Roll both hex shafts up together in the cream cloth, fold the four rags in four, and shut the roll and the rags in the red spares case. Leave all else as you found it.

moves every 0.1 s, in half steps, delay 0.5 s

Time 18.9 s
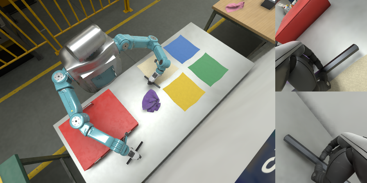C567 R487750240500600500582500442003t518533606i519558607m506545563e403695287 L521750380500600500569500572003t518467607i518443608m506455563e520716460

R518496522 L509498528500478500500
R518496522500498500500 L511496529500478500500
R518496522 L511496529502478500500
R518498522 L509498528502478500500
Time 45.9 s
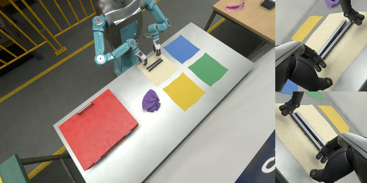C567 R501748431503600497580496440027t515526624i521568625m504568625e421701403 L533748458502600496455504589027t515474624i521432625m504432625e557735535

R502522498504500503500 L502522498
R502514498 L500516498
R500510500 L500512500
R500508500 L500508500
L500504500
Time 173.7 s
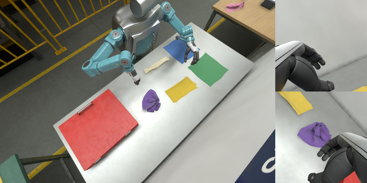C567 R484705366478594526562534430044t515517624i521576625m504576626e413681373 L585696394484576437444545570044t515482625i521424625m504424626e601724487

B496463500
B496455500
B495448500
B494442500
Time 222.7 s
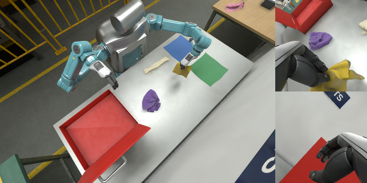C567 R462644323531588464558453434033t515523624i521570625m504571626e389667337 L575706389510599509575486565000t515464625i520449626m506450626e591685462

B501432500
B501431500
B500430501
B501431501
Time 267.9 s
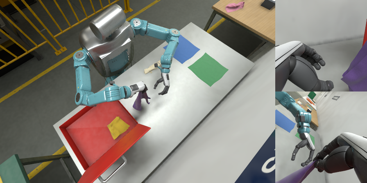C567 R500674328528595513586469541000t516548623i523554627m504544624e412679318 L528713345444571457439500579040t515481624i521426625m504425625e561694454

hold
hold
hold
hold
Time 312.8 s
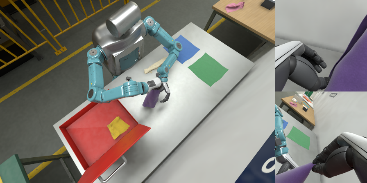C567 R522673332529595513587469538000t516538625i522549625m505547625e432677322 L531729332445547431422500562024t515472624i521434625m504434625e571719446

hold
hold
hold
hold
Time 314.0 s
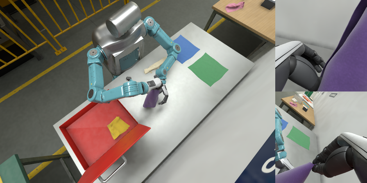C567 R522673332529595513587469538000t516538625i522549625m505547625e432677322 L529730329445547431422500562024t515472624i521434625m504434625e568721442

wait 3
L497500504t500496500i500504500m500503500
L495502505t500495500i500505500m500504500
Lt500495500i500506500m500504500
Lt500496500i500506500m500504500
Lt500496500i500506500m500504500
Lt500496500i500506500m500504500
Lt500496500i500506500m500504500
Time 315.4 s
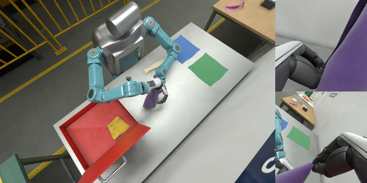C567 R522673332529595513587469538000t516538625i522549625m505547625e432677322 L528731330445547431422500562010t515466624i521442626m504440625e568721443

Lm500505500
Lt500497499i500502500m500506500
Lt501492497i499505498m500501499
Lt501488496i499508497m500501498
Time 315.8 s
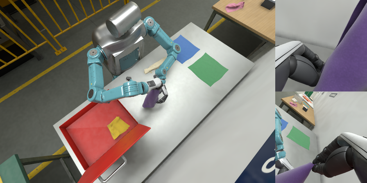C567 R522673332529595513587469538000t516538625i522549625m505547625e432677322 L528731330445547431422500562001t515462625i521448626m504445625e568721443

Lt501484495i498510496m501502498
hold
hold
Lt502485495
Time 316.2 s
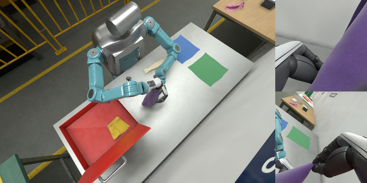C567 R522673332529595513587469538000t516538625i522549625m505547625e432677322 L528731330445547431422500562000t515462626i522450626m504450626e568721443

hold
hold
L504498503500502500500
L509496506502502498500
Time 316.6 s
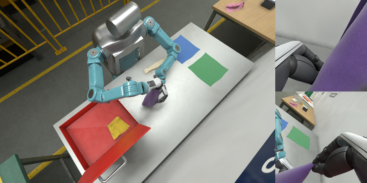C567 R522673332529595513587469538000t516538625i522549625m505547625e432677322 L528731330445547431422500562000t514461625i521449626m504450625e568721443

L516492509505504495500
L520490510505504495500
L522490512505504495500
L522490512507506495500
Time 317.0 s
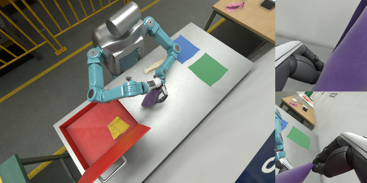C567 R522673332529595513587469538000t516538625i522549625m505547625e432677322 L528731330445547431422500562000t514461625i521449626m505450625e568721443

L522490511507506493500
L520490510507504495500
L516494509505504495500
L511494506
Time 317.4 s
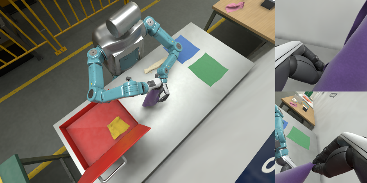C567 R522673332529595513587469538000t516538625i522549625m505547625e432677322 L531729332445550433423500564000t514461625i521449626m505450625e571718444

L507498504502502498500
hold
hold
hold
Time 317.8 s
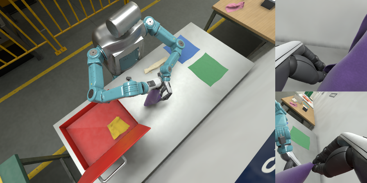C567 R522673332529595513587469538000t516538625i522549625m505547625e432677322 L536728334445555438425500566000t514461625i521449626m505450625e575713446

hold
hold
hold
hold
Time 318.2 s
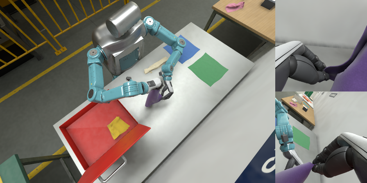C567 R522673332529595513587469538000t516538625i522549625m505547625e432677322 L537727335445557440426500568000t514461625i521449626m505450625e576711447

hold
hold
hold
hold
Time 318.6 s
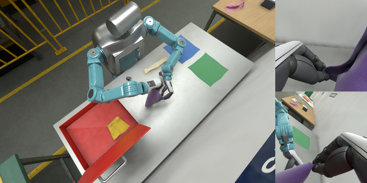C567 R522673332529595513587469538000t516538625i522549625m505547625e432677322 L537727335445557440426500568000t514461625i521449626m505450625e576711447

hold
hold
hold
hold
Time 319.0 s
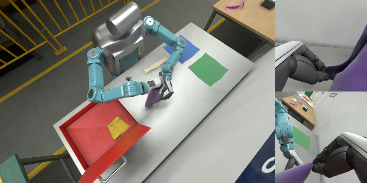C567 R522673332529595513587469538000t516538625i522549625m505547625e432677322 L537727335445557440426500568000t514461625i521449626m505450625e576711447

hold
hold
R504502499 L511492506503500496500e511482504
R507506495500498498500 L524484513506502491500e518466510
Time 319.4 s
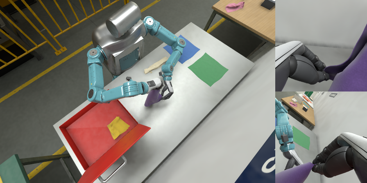C567 R522673332529595513587469538000t516538625i522549625m505547625e432677322 L537727335445557440426500568000t514461625i521449626m505450625e576711447

R511508494 L538476522507504485500e523456519
R514510493503496496500 L546472527510506482500
R516512493503496496500 L548468528512506482500
R514514491503496496500 L548468526512506482500
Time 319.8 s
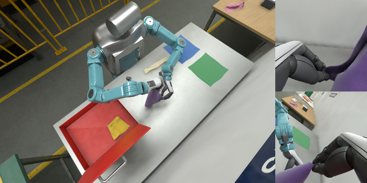C567 R522673332529595513587469538000t516538625i522549625m505547625e432677322 L537727335445557440426500568000t514461625i521449626m505450625e576711447

R514512491501496496500 L548468528512506482500
R514512493501496496500 L549470528512506482500
R514512493501496496500 L549470528510506482500
R514514493501496496500 L548468528510506480500
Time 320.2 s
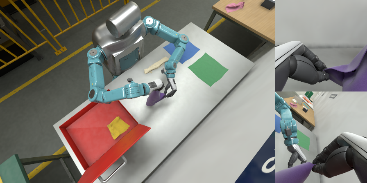C567 R524674331530594514586467539000t516538625i522549625m505547625e433678322 L545723340449565444428503569000t514461625i521449626m505450625e580703450

R514512493503496496500 L546466525512506480500
R514512493502496498500 L544466523512504482500e507460516
R512514490500496498500 L539466520510504480500
R512514492500496498500 L534464515511504476500
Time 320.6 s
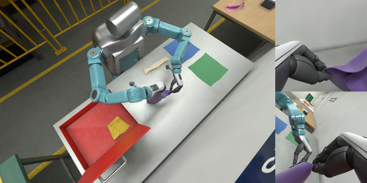C567 R528677330532593516584464542000t515538625i522549625m505547625e436680323 L555717346456576452432507573000t514461625i521449626m505450625e584693455

R512512492 L527462509511504474500
R512514492500498498500 L523460509512504472500
R512514492500496498500 L523460509510504471500
R512514490500496498500 L525460507509504473500
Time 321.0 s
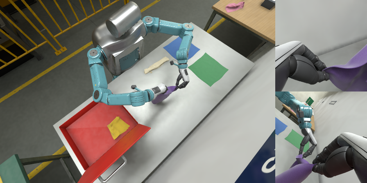C567 R531679328534592518581462543000t515538625i522549625m505547625e439682323 L565710352466585460436510576000t514461625i521449626m505450625e586685460

R514514491500496498500 L525460507511504474500
R512514492500496498500 L523460507512504472500
R512514492502496498500 L523462507510504471500
R512514492502498498500 L523464507509504473500
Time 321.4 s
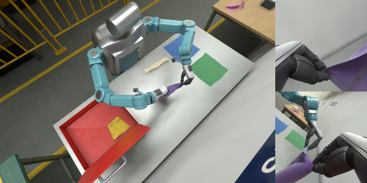C567 R533682326534592519580461545000t515538625i522549625m505547625e441683324 L572703355481593468441516579000t514461625i521449626m505450625e586679459

R509510494500498498500 L519472506508502479500
R505506495 L511480504505502487500e496478499
R503504496 L505490503
L504496501500500498500
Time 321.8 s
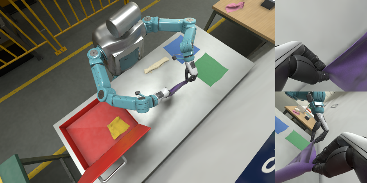C567 R536685325535591521578459548000t515538625i522549625m505547625e444684325 L578694356499597475447521582000t514461625i521449626m505450625e585672457

R500502500500500500500 L502500500
hold
hold
hold
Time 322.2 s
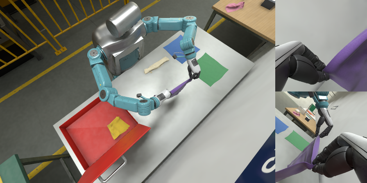C567 R538688323536591523577458549000t515538625i522549625m505547625e447684326 L582688358514597481452524585000t514461625i521449626m505450625e584668456

hold
hold
hold
hold
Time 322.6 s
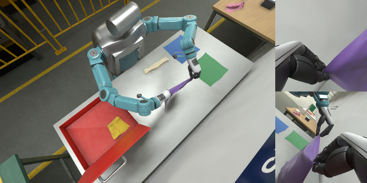C567 R538688323536591523576458549000t515538625i522549625m505547625e447685326 L583688358514597481452524585000t514460625i521449626m505450625e584667456

hold
R495508507 L495510507502500500500
R489520514 L489520514
R484530521 L484530521504500503500
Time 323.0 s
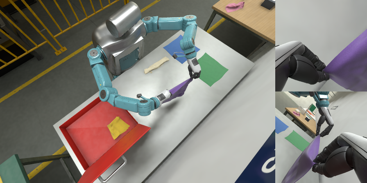C567 R538688323536591523576458549000t515538625i522549625m505547625e447685326 L583688358514597481452524585000t514460625i521449626m505450625e584667456

R479534526 L480534527505500505500
R475534532 L478534530507500505500
R473530533e459526492 L475530534507500505500
R473526535e458522494 L473528535505500505500
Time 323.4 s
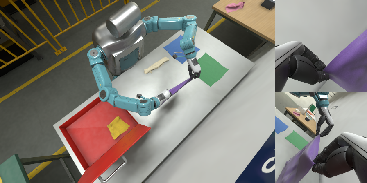C567 R538688324536591523576458549000t515538625i522549625m505547625e446685326 L582688358514597481452524585000t514460625i521449626m505450625e584667456

R472526537e460524496 L473526535505500505500
R473528535e464526499 L475528534507500504500
R473532533e465524499 L475532532507500504500
R476534530 L478534530507500505500
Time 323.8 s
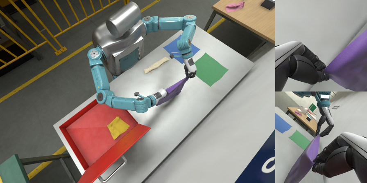C567 R533695329536591522577458549000t515538625i522549625m505547625e439693324 L578695364512598484452520585000t514460625i521449626m505450625e585670460

R478538530 L478538528507500505500
R478538528 L478538528507500505500
R478538528 L478538528507500505500
R478538528 L479538526507500505500
